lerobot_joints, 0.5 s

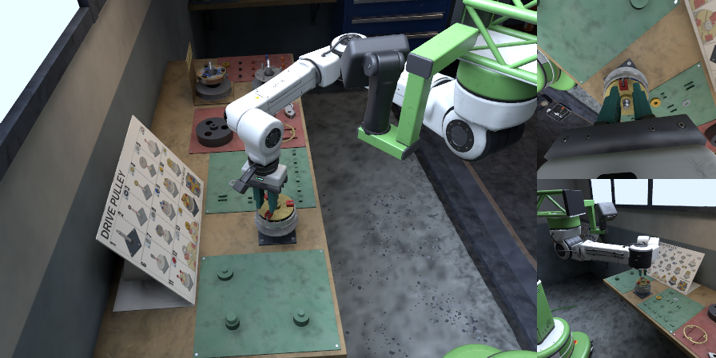R joints 16 89 -96 106 -92 85 -22, 673 259 132, 0 -1 -100, 93 37 0, 24. Torso joints 420. Base. Camera 109 757 914, 54 -49 -68, -70 -72 -4
{"j1.pos": 16.1, "j2.pos": 89.2, "j3.pos": -95.7, "j4.pos": 105.6, "j5.pos": -92.5, "j6.pos": 85.1, "j7.pos": -22.2, "grip.pos": 26, "t1.pos": 420.0, "forward.pos": 0.0, "left.pos": 0.0, "turn_left.pos": 0.0}

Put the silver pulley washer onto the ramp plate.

{"j1.pos": 20.0, "j2.pos": 89.3, "j3.pos": -95.3, "j4.pos": 90.6, "j5.pos": -91.0, "j6.pos": 84.8, "j7.pos": -79.6, "grip.pos": 45, "t1.pos": 420.8, "forward.pos": 0.0, "left.pos": 0.0, "turn_left.pos": 0.0}
